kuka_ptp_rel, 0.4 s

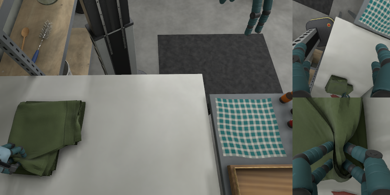R joints 23 67 -72 49 -71 48 -164, 276 -579 61, -9 10 -99, 66 -74 -13, 6, tips 18 -18 130, 19 5 129, -19 7 130, -19 -18 131. L joints 100 82 -102 134 -87 83 43, 344 260 396, -2 -10 -100, 99 -15 0, 112, tips 18 66 131, 19 -67 131, -19 -66 131, -19 66 131. Torso joints 937. Base. Camera 588 -198 790, -35 20 -91, 51 86 0

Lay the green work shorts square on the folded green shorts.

R: PTP_REL {A1 -1.35, A2 1.65, A3 -0.11, A4 2.09, A5 -0.02, A6 -2.89, A7 0.65}
R: GRIP(0.0)
